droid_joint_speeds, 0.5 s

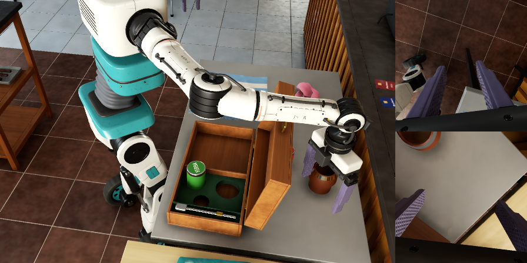R joints 45 98 -54 65 99 -85 -26, 281 -724 155, -1 0 -100, -10 -99 0, 119. L joints 120 55 -125 105 -75 77 122, 449 299 179, 0 0 -100, 98 -20 0, 50. Torso joints 387. Base. Camera -312 -1118 973, 35 63 -69, 87 -49 0

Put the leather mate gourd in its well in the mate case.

[0.13, -0.46, 0.29, 0.14, -0.46, -0.26, 0.23, 0.07, 0.00, 0.00, 0.00, 0.00, 0.00, 0.00, 0.00, 0.61, 0.000, 0.000, 0.000, 0.000]
